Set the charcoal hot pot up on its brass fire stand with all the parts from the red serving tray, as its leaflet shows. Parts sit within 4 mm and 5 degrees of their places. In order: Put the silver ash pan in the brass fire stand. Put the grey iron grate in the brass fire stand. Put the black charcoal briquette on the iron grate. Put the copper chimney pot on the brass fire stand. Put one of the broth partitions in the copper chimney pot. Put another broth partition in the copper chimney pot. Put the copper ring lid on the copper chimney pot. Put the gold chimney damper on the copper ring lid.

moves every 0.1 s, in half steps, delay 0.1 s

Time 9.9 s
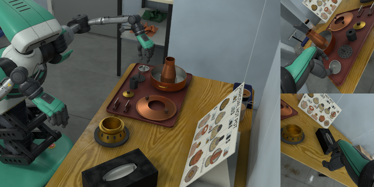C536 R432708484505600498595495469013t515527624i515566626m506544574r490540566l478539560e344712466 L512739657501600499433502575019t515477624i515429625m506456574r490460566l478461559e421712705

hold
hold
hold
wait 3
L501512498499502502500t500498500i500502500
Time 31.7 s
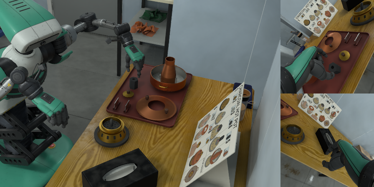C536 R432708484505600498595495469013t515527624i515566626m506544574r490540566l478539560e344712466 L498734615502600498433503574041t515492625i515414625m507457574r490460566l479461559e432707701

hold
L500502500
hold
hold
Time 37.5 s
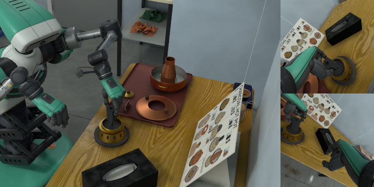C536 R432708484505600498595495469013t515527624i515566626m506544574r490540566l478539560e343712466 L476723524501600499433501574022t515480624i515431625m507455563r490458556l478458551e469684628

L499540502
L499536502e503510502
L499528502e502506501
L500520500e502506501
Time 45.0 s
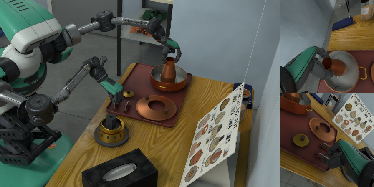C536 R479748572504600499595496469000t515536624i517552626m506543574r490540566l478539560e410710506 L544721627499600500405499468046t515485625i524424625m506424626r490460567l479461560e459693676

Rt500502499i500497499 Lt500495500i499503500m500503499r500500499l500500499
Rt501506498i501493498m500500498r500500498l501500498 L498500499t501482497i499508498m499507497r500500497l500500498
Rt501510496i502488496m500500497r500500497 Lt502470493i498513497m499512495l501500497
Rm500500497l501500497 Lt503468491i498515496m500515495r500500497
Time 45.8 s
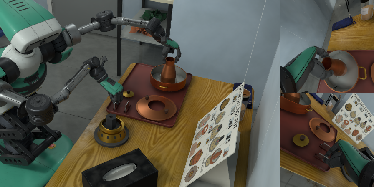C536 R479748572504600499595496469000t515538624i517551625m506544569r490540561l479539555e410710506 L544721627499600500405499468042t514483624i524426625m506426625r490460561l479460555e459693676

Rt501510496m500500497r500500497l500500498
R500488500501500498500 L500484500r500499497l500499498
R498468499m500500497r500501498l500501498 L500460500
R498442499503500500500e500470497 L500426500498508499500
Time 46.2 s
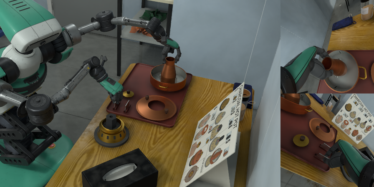C536 R479747572504600499595496469000t515538624i517551625m506544566r491540558l479539553e410710506 L544721627498600500405498468042t515483624i524426625m506426625r490460558l479460553e459693676

R496416499e502458501 L497394500500520497500t503468491r500499499l500499499
R494400498i501489496m500501498r499501499l500501499e500452503 L491378495500530497500
R494392498e501450508 L487380487500536497500
R492394484e491438495 L478400467500540500500r499499499l500499499
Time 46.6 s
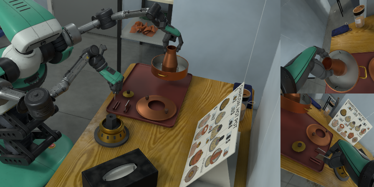C536 R479731571504600500595496469000t515538624i517551625m506544563r490541557l478541552e411703506 L543702626499600500402499482042t515483624i524426625m506426626r490459557l478459552e460688674

R484402462r500502499l500501499e477436474 L462430445500540500500
R475424435e466456453 L446458419500538500500
R467452413e449470429 L438476408498536499500
R464476400e438478420 L436488401500536500500
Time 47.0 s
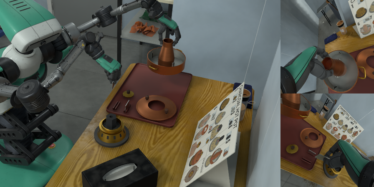C536 R476713563504600500595496469000t515538624i517551625m506545562r490543556l478542551e407692503 L536690614499600500400499509042t515483624i524426625m506426626r490458556l478458551e460684671

R462488393500500500500e432494418 L434494400500536500500
R462492393e431512423 L434492400498536499500
R461498395e430520430 L434494402497536500500
R463496395e427518437 L434492402499536502500
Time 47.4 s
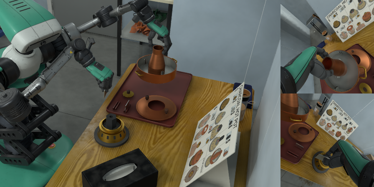C536 R468711542505600500595496469000t515538624i517551625m506545562r490543556l478542550e394691487 L523690595500600500406500534042t515483624i524426625m506426626r490458556l478458551e461683668

R463494395 L434492402500534500500
R461496395 L433492401498534499500e510486465
R461496395 L434494402498536499500e510486462
R462496396 L434492402499536502500e509484456
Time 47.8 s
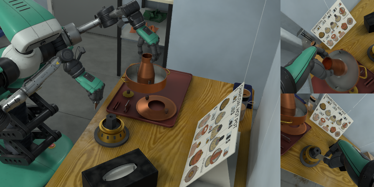C536 R461711521505600500595496469000t515538624i517551625m506545562r490543556l478542550e379695475 L510690575500600500417500556042t515483624i524426625m506426626r490458556l478458551e463680662

R463494395e425524469 L434492402499536502500e511486447
R461496395 L434492402500534500500e509488446
R462496393 L434492402498534499500e509488441
R462494396 L436492404498534499500e507488437
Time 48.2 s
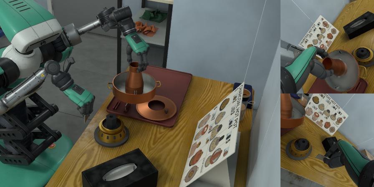C536 R454711499504600500595496469000t515538624i517551625m506545562r490543556l478542550e363699468 L497690555500600501433499574042t515483624i524426625m506426626r490458556l478458551e465677651

R464496400 L438494408500534500500e504492437
R467496416 L442494416500532500500e501492437
R476496437 L450494428498526499500e499494446
R486496463 L458494437497524500500e498496450
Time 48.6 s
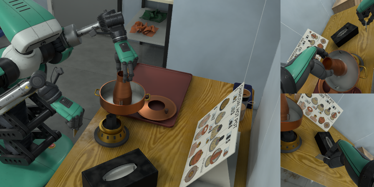C536 R447710481504600501595496469000t515538624i517551625m506545562r490543556l478542550e350701466 L485690537500600501452499588042t515483624i524426625m506426626r490458556l478458551e466675638

R494496485 L461500443497524500500e500502452
L464514452500520500500e500508464
L474528462500514500500e503514477
L485534478e505514491
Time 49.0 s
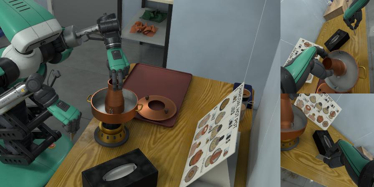C536 R446710477504600500595496469000t515538624i517551625m506545562r490543556l478542550e348702466 L478693526500600500466499594042t515483624i524426625m506426626r490458556l478458551e466676629

L492534491e505512504
Rt503511497 L496526499
L499514502t501468491r500499500
L498504503
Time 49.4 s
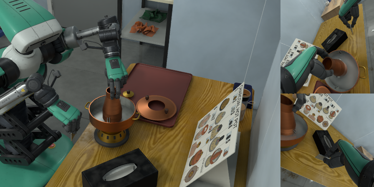C536 R447710477504600500595496469000t515538624i517551625m506545562r490543556l478542550e348702466 L476700524499600500467500594042t515483624i524426625m506426626r490458556l478458551e467678628

hold
hold
hold
hold
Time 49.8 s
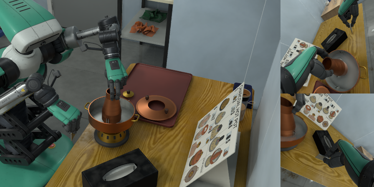C536 R446710477504600500595496469000t515538624i517551625m506545562r490543556l478542550e348702466 L476701524499600500467500594041t515483624i524426625m506426626r490457556l478458551e468679628

hold
hold
hold
R496496502 L496492502
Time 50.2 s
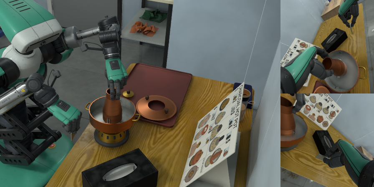C536 R447710477504600500595496469000t515538624i517551625m506545562r490543556l478542550e348702466 L476701524499600500467500594041t514483624i524426625m506426626r490457556l478458551e468679628

R496494502
hold
hold
hold
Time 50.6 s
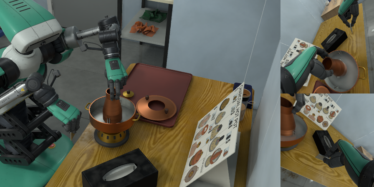C536 R446710477504600500595496469000t515538624i517551625m506545562r490543556l478542550e348701466 L476701524499600500467500594041t514483624i524426625m506426626r490457556l478458551e468679628

L496500502500502500500
L493508502500506500500
L494512501
L496512502
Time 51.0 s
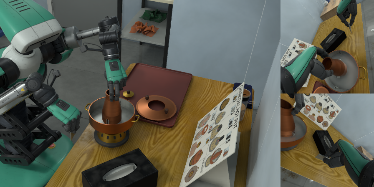C536 R446710477504600500595496469000t515538624i517551625m506545562r490543556l478542550e348701466 L476703524499600500469499595041t514483624i524426625m506426626r490457556l478458551e468680629

L496510502
L496510502
L497508500
L499508502
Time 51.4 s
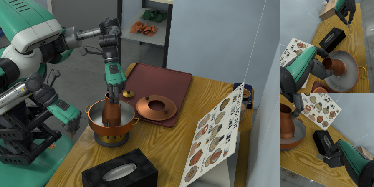C536 R446710477504600500595496469000t515538624i517551625m506545562r490543556l478542550e348701466 L476706524499600500469500595041t514483624i524426625m506426626r490457556l478458551e469681629

L499504502
hold
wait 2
L499500502t501483497i499509499m500509498
Lt500501500i500501500m500501500
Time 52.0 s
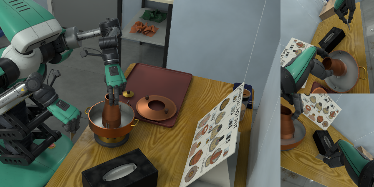C536 R446710477504600500595496469000t515538624i517551625m506545562r490543556l478542550e348701466 L476708524499600500469500595042t514483624i524426625m506426626r490457556l478458551e469682630

Li500499500m500499500
Lt500502500i500499500m500499500
Lt500501500i500498500m500498500
R499498502 Lt500502500i500498500m500498500
Lt500507499i499491499m500492499r500501502l501502502
Lt500509500i499488500m500489499r500502506l500501503
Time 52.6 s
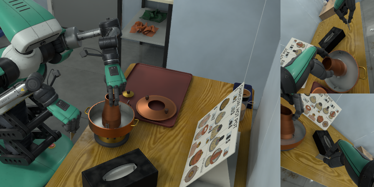C536 R446710478504600500595496469000t515538624i517551625m506545562r490543556l478542550e348702466 L475708524499600500469500595049t514486624i524422626m506422626r490457556l478458551e469682630

Li500492500r500500505l501502506
Lt501503500i500497500m500496500r500501503l500501504
R502498504 L499486502r500500502
R512500514 L500460503r500500502l500500502
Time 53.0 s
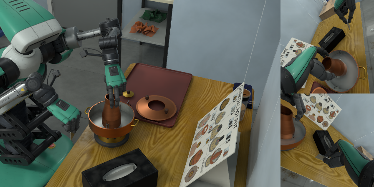C536 R446710478504600500595496469000t515538624i517551625m506545562r490543556l478542550e348702466 L475708524499600500469500595066t515494624i524413625m506412625r490459562l478460556e469682630

R522500527500502497500 L504442511501496498500r500500502
R530500536500504497500 L511454534501486498500r500500502e493478522
R535500543498506496500 L520480562500474500500r500500502l501500501e496486553
R538500548498506496500 L528506584498466499500r500500502e498494577
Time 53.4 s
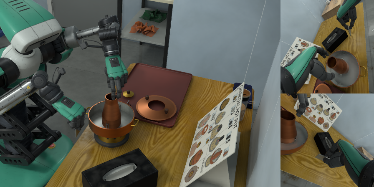C536 R451710483506600500594495467000t515538624i517551625m506545562r490543556l478542550e352701466 L477699528500600501464499593066t515494624i524413625m506412625r490459564l478460558e468679630

R540502549500504497500 L532518592498462499500r500501501l501500501
R538500548501504496500 L533522594498460499500r500501501
R538504545501506496500 L531524593500460500500
R538502545 L531526590500460500500
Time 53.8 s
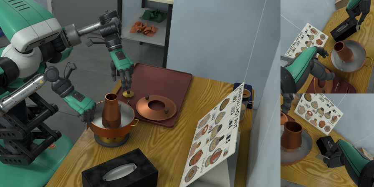C536 R459710492508600500593492464000t515538624i517551625m506545562r490543556l478542550e361700468 L484703547501600499440501580066t515494624i524413625m506412625r490460566l479460559e467680647

R538500545498504496500 L529532586501460498500
R537500547498504496500 L525544575501460498500e484516562
R537504544498506496500 L519558563501462498500
R531508538501506496500 L514572547500462500500
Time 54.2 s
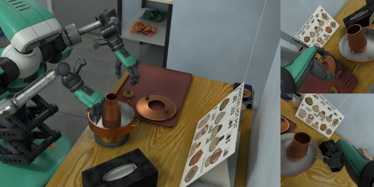C536 R467711502510599499592490461000t515538624i517551625m506545562r490543556l478542550e371700471 L490711563502600499420502560066t515494624i524413625m506412625r490460566l479460559e465684660

R525510530 L510584536500460500500
R514514518 L506594528501460498500
R508516509e502498501 L502592520500468497500e505522504
R503516505e498500499 L500578513e502518504
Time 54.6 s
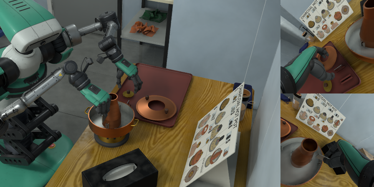C536 R471714507512599499591489459000t515538624i517551625m506545562r490543556l478542550e377700473 L492728570504600500407503537066t515494624i524413625m506412625r490460566l479460559e464689665

R500512503 L499556507500494500500
R499510502 L499534504
R500504500 L500514500
L498504499
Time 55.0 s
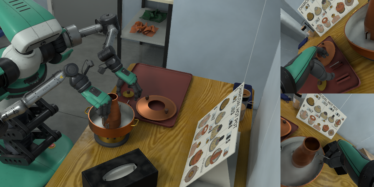C536 R472716507512599499591489459000t515538624i517551625m506545562r490543556l478542550e377701473 L492738571504600499405504532066t515494624i524413625m506412625r490460566l479460559e465692666

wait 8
R500500500 L500500500
hold
hold
hold
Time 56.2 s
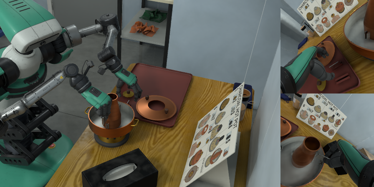C536 R472717507512599499591489459000t515538624i517551625m506545562r490543556l478542550e376701473 L492739571504600500405504532066t515494624i524413625m506412625r490460566l479460559e465693666

R498498499 L500498500
Lt500503501i499496501m500510497
Lt500510501i496489501m499527486
Lt500515499i494486499m500541463
Lt500514498i494487497m501531457
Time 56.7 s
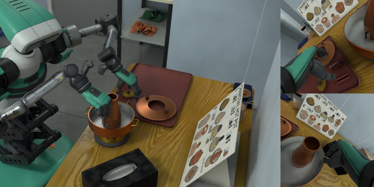C536 R472716507512599499591489459000t515538624i517551625m506545562r490543556l478542550e376701473 L492738571504600500405504532067t515501625i521404626m505433616r490460566l479460559e465692666

Lt500509498i495493498m501515470
hold
Lm500501494
Lm500500495
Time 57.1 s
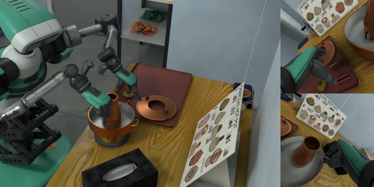C536 R472717507512599499591489459000t515538624i517551625m506545562r490543556l478542550e376701473 L492738571504600500405504532071t515512623i515394624m506456579r490460566l479460559e465692666

Lt500498501i500504501
R499502502 Lt500489502i500511502
R497506500499502502500 Lt500483501i500515501
R497508500 Li500513500
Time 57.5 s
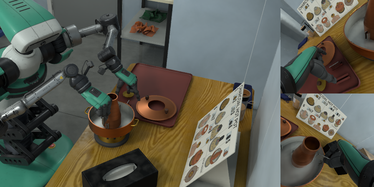C536 R472717507512599499591489459000t515538624i517551625m506545562r490543556l478542550e376701473 L492738571504600500405504532061t515506625i515403625m506456574r490460566l479460559e465692666

R497508500 Lt500490500i500511500
R497508500 Lt500490500i500512500
R497510500 Lt500487500i500513500
R498510499 Lt500488500i500512500
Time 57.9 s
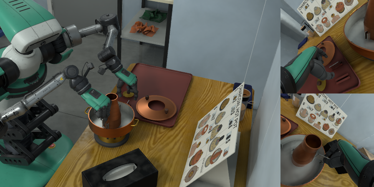C536 R471719507511599498590489458000t515538624i517551625m506545562r490543556l478542550e376702473 L492738571504600500405504532040t515492625i515417626m506456574r490460566l479460559e465692666

R498510499 Lt500490500i500512500
R498510499 Lt500491500i500505500
R500510500 Lt500492500i500505500
R499508502 Lt500498499i500506499m500500499r500500499
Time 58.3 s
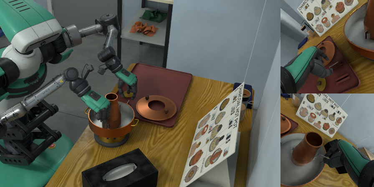C536 R471721507511599498590489458000t515538624i517551625m506545562r490543556l478542550e376703472 L492738571504600500405504532018t515477625i515431626m506456574r490460566l479460559e465692666

Lt500499500i500503500m501500500r501500500
Lt500498499i500502499r500499500
R500498500 Lt500493499i500505499m500500499r500500499l500500499
Lt500499500i500501500m499500500r499500500l500501500
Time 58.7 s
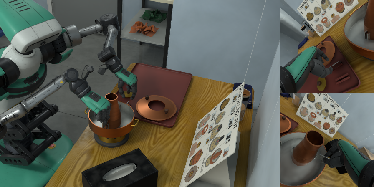C536 R471722507511599498590489458000t515538624i517551625m506545562r490543556l478542550e375703472 L492738571504600500405504532013t515474624i515435625m507457574r490459566l479460559e465692666

Lt500497500i500503500m499500499r500500499
Lt500502501i500496501m500500501r500500501
hold
hold
Lt500501500
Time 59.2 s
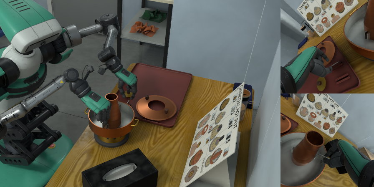C536 R471722507511599498590489458000t515538624i517551625m506545562r490543556l478542550e375703472 L492738571504600500405504532011t515472624i516434625m506457574r490460566l479461559e465692666

R499502502
R499504502
R500506500
R501506498
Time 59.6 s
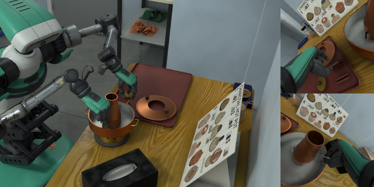C536 R471723507511599498590489458000t515538624i517551625m506545562r490543556l478542550e375703472 L492738571504600500405504532013t515473624i516433626m506457574r490460566l479461559e465692666

R501508498
R500510500
R499510502
R499510502
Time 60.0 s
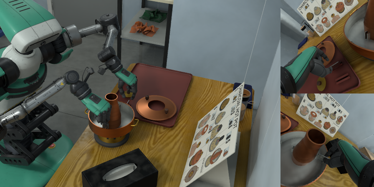C536 R471725507511599498590489458000t515538624i517551625m506545562r490543556l478542550e375704472 L492738571504600500405504532013t515473624i516433626m506457574r490460566l479461559e465692666

R499512502
R500512500
R500512500
R500510500
